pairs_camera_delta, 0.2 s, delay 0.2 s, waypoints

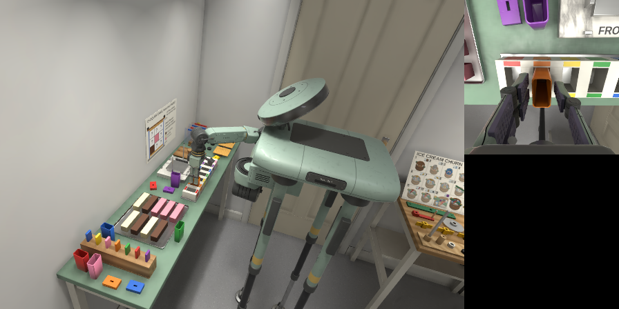R -188 120 1382, -14 84 53, 26 -48 84, 38. Base. Camera 947, 14 -84 -53

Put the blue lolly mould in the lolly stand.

position x=-4 y=-29 z=-30 rotation rx=+0.0 ry=+0.1 rz=+0.3 | base forward=-1 left=+0 turn_left=+0.0
